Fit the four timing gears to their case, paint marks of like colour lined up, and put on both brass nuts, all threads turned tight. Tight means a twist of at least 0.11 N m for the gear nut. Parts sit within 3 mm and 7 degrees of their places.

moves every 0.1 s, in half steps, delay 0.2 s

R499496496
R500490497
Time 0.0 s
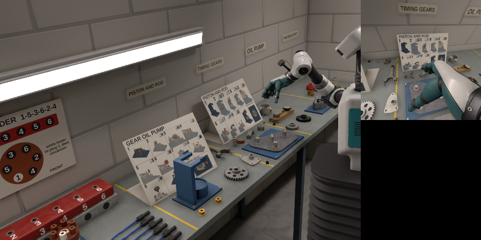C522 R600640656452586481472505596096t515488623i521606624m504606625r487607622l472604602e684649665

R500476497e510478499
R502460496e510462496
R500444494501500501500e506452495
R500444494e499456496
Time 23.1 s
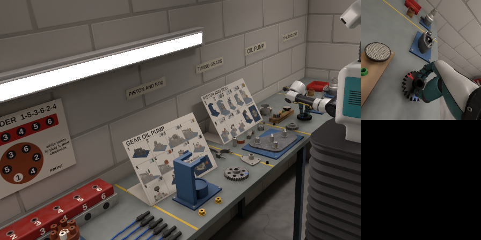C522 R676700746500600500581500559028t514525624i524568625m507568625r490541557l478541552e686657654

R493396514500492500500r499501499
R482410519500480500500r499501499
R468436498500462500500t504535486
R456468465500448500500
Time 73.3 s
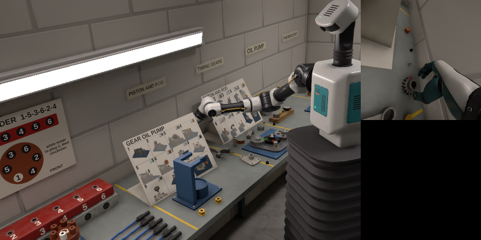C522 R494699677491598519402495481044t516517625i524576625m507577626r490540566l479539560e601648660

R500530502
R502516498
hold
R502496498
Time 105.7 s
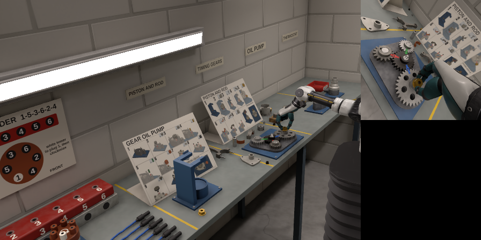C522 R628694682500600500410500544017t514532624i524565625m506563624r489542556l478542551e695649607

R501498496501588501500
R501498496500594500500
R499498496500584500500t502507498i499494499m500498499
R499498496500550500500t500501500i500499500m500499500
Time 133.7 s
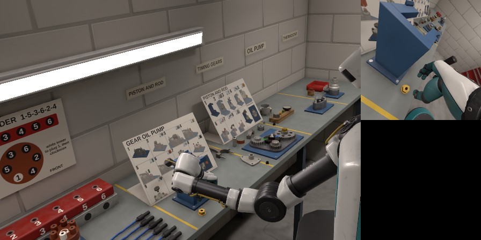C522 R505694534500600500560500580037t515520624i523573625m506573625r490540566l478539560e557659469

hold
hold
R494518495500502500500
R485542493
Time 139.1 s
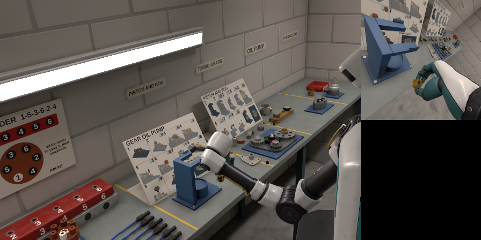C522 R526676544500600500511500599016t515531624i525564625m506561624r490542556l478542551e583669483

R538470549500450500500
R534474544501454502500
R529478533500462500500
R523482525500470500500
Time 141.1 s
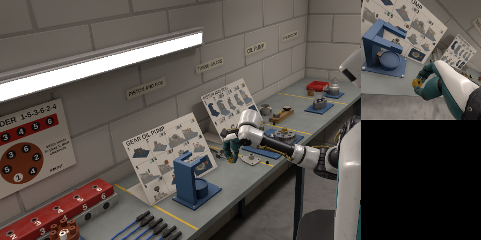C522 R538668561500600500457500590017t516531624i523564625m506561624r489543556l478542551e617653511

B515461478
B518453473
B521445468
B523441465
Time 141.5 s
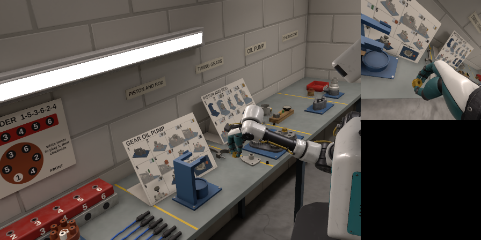C522 R547668577500600500462500592017t516531624i523564625m506561624r489543556l478542551e625653526

B524436463
R499494496 B525434462
Rt501513496i499490497m500498500 B525434462
B525434461
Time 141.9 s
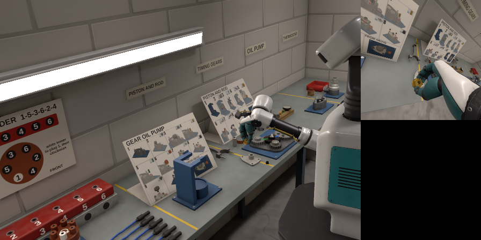C522 R567668609500600499471501596017t516531624i523564625m506561624r489543556l478542551e639653549

B524438463
B522443466
B520449470
B517456475
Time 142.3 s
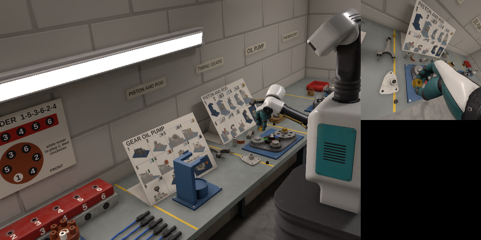C522 R591668639500600499482501598017t515531624i524564625m506562625r489543556l478542551e656653572

B514464479
B511473484
B507484490
hold
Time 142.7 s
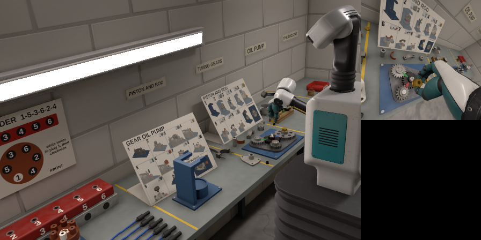C522 R609668657500600499489501599017t515531624i524564625m506562625r489543556l478542551e667653584

hold
hold
hold
hold
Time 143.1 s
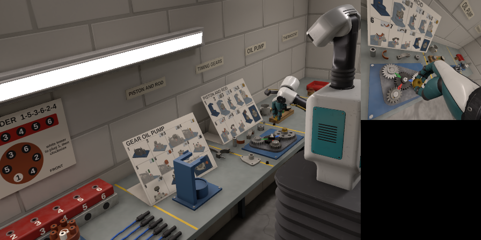C522 R611667659500600500490500599017t515531624i524564625m506562625r489543556l478542551e668654585

hold
Rt503512497i498489497
hold
hold
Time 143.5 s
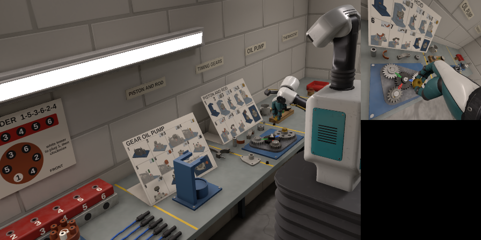C522 R612668660500600499490501599017t515531624i524564625m506562625r489543556l478542551e668653586

R497496501500488500500
R497496505500474500500
R496496509500462500500
R495496511500452500500
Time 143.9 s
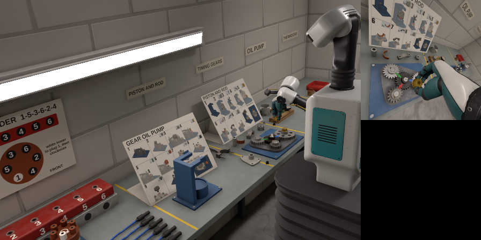C522 R611668660500600499484501599017t515531624i524564626m506561625r489543556l478542551e671651586

R492496512502446501500
R492496512502442501500
R491496513501440503500
R491496513499440502500
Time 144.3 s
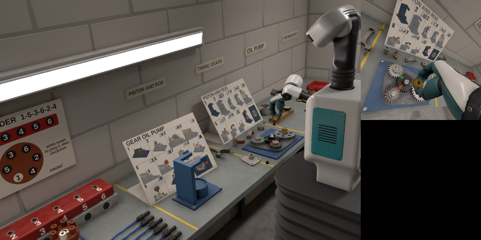C522 R610668663501600500452500588017t515531624i524564626m506561625r489543556l478542551e680640589

R493498514500440500500
R493500514502440501500
R493502514502440501500
R492508512500442500500
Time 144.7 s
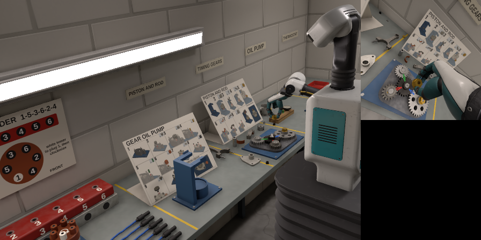C522 R609668666500600500420501560017t515531624i524564626m506561625r489543556l478542551e678637593

R492530509500454500500
R494554505502468501500
R497568501
R499564497500494500500
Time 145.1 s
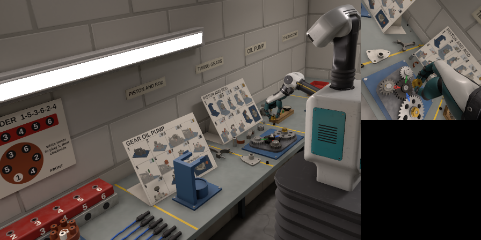C522 R608673669500600500404500528017t515531624i524564626m506561625r489543556l478542551e668641596

R502552497
R501536498
R499520497
hold
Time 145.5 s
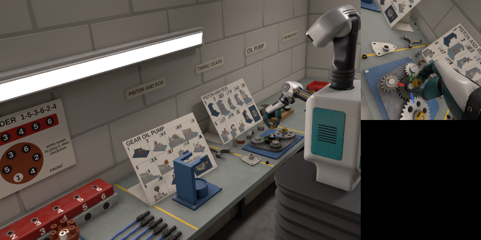C522 R608686669500600499403500523017t515531624i524564626m506561625r489543556l478542551e664645594

hold
hold
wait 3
R501494496
hold
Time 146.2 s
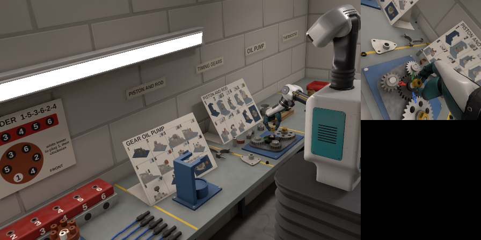C522 R607688669500600500403500523017t515531624i524564626m506561625r489543556l478542551e664646594

hold
hold
R497504501500506500500
R496514502501510498500
R497518501
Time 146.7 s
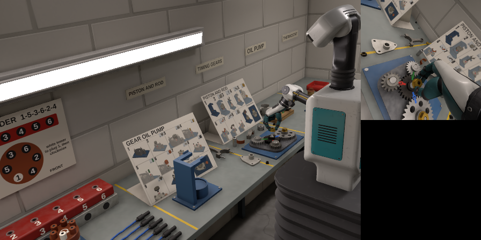C522 R607688669500600500403500525017t515531624i524564626m506561625r489543556l478542551e664646593

R498516499502504501500
R499512497
R499510497
R499508497
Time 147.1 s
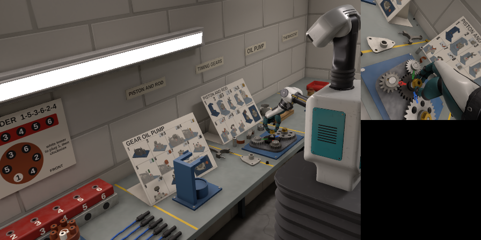C522 R607692670500600500404500528017t515531624i524564626m506561625r489543556l478542551e663648592

R499508497
hold
hold
hold
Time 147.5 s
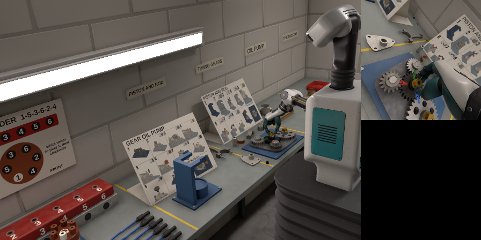C522 R607694670499600500404499528017t515531624i524564626m506561625r489543556l478542551e663649592

R502498497498534499500
R502498497498568499500
R503498495501584498500
R502498494501586498500
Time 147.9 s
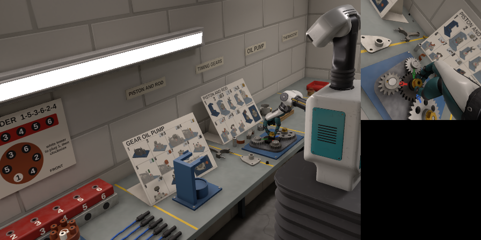C522 R607694670500600499413500549017t515531624i524564626m506561625r489543556l478542551e666651589

R501498496500590500500
R501498496500594500500
R501498496501596498500
R501498496501596498500t503511496
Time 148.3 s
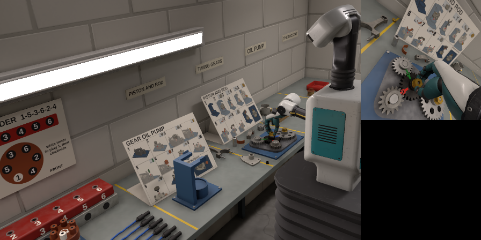C522 R607694669500600499458500591017t515531624i524564626m506561625r489543556l478542551e663659582

R501498496501574498500t501506499i499495499m500499500
Rt499500500i500501500m500501500
R501498498498508499500t500498500i500503500m500503500
Rt500496500i500504500m500505500
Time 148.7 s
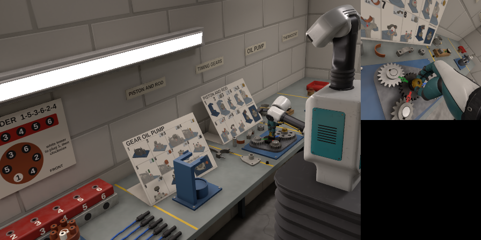C522 R607694669500600500506500600018t515530625i524564626m506561625r489543556l478542551e649665578

Rt500490500i500510500m500512501r500499502l500499502
Ri500507500m500512501r500499503l500499503
Rt500495500m500506500r500498506l501498506
Rr500499504l500499504
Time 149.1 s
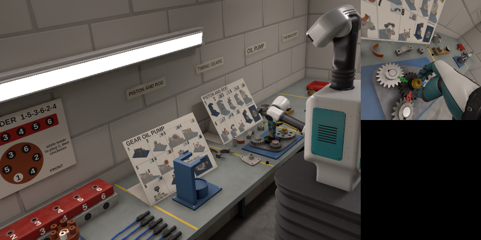C522 R608695669500600499506501600036t515521625i524573626m506572625r490542558l478541552e649665579

Ri500499500r500501504l500500502
Rr500500502l501500502
R477494491r500500502l501500502
R441494484
R455494477501500498500r500499501l500500502
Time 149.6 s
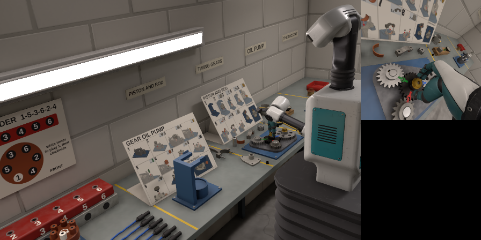C522 R607695669500600499506501600038t515520625i524573626m506573625r490542564l478540557e647665578

R519496476r500499501
R574496480
R597498486500502500500r500499501
R575498476m499492499
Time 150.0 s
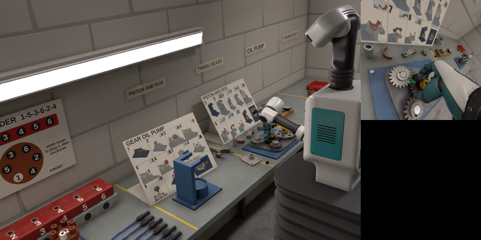C522 R604694666501600500505500600040t515520625i524573626m507579626r490541565l478540559e650666576

R537498460i498492499m500498500r500500501
R503496463i500498499
R495496479
Ri500501500
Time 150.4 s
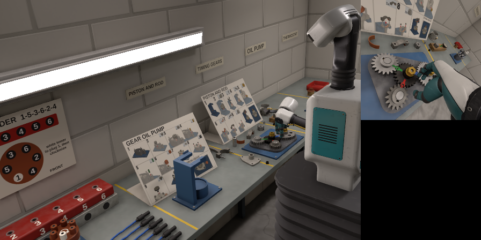C522 R616694660500600500506500600037t515520625i523572626m506572625r490540566l478540560e664664574

hold
hold
hold
R464498502
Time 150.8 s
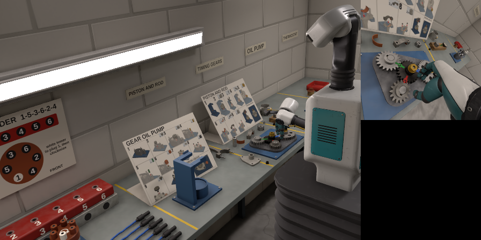C522 R615694659500600500506500600037t515520625i524573625m506573625r490540566l478540560e664664574

R428498509
R407498509
R407498512i502508502
R434504526i502510502m501506502
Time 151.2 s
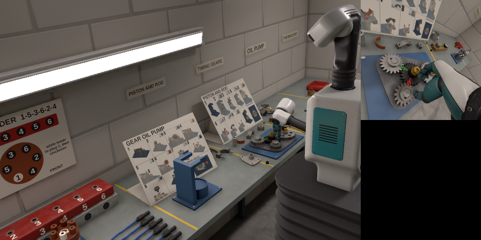C522 R606693660501600500507500600031t515520625i522565624m505568624r490540566l478540560e649668573

R479506539i501502500m501508502
R535500524m500502501
R572496498m501500500
R591494484m500499500
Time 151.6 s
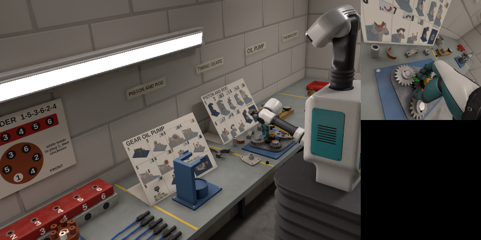C522 R598694666501600500507500600038t515520625i524574626m506574625r490540566l478540560e641667576

R587496482
R555496469i498494500m499496499
R511496462i499495500m500499500
R462496477i500499500
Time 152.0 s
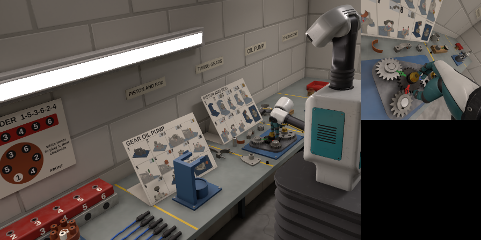C522 R616694663500600500506500600038t515520625i524574626m506573625r490540566l478540560e662664575

R429498498
R410498509
R410500511
R436504527i501510502m501507502
